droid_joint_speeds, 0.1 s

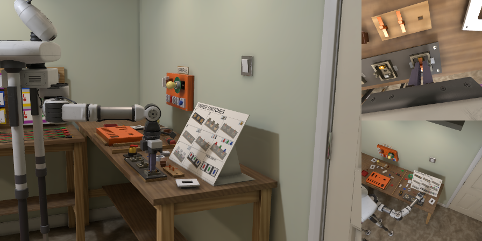R joints 81 94 -91 85 -85 89 -15, 696 -355 891, 0 0 -100, 33 -94 0, 7. Torso joints 609. Base. Camera 688 -1881 1348, 8 98 -17, 100 -8 1

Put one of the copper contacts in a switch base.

[0.00, 0.00, 0.00, 0.00, 0.00, 0.00, 0.00, 0.80, 0.000, 0.000, 0.000, 0.00]
